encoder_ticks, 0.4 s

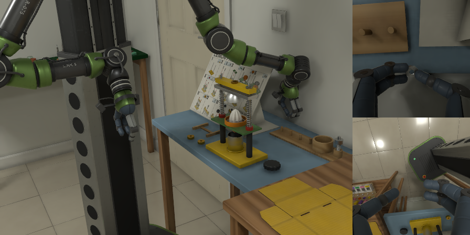R joints -68 -46 134 -40 -91 -86, 181 -160 198, 0 0 -100, -91 43 0, 42, tips 0 -30 130, 12 29 131, -12 29 131. L joints 44 18 55 -38 -86 -63, 357 586 48, 2 4 -100, -89 47 0, 11, tips 0 15 129, 12 -13 131, -12 -13 131. Torso joints 755. Base. Camera 1088 -971 732, -61 70 -37, 77 64 -7
1270,1526,3576,1593,1011,1066,42,0,-30,130,12,29,131,-12,29,131,2550,2248,2671,1611,1074,1330,11,0,15,129,12,-13,131,-12,-13,131,755,0,0,2048

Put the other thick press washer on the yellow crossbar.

1270,1526,3576,1593,1011,1066,42,0,-30,130,12,29,131,-12,29,131,2541,2243,2694,1610,1052,1317,0,0,12,127,12,-10,129,-12,-11,129,755,0,0,2048
